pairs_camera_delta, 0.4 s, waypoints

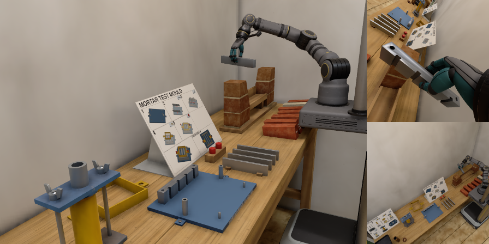R 283 -323 1631, 9 95 30, -80 25 -55, 18, tips 13 25 103, 21 55 105, 5 56 104. Base. Camera 508, -4 -96 -29

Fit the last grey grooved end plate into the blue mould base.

position x=+9 y=+4 z=-28 rotation rx=-0.8 ry=-9.2 rz=-2.4 grip=-15 thumb thumb_x=+4 thumb_y=+32 thumb_z=-16 index index_x=-3 index_y=-16 index_z=-6 middle middle_x=-1 middle_y=-16 middle_z=-8 | base forward=+0 left=+0 turn_left=+0.0
